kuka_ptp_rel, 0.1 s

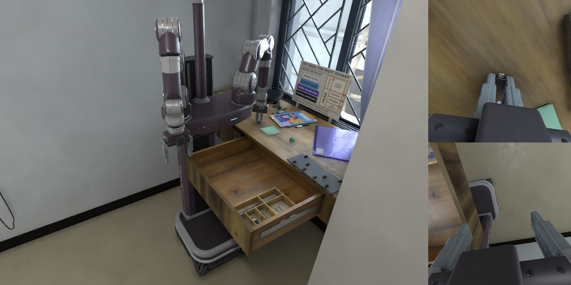R joints 24 -2 28 136 0 18 -24, 254 -276 1066, 1 -1 -100, 0 -100 1, 94. L joints 120 31 45 104 22 0 -8, -77 429 893, 1 -1 -100, 73 69 0, 16. Torso joints 824. Base. Camera 1100 -587 1696, -73 42 -54, 50 87 -1

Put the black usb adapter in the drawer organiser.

L: PTP_REL {A1 -0.05, A2 1.21, A3 -8.16, A4 6.97, A5 -0.46, A6 0.02, A7 0.26}
L: GRIP(0.2)
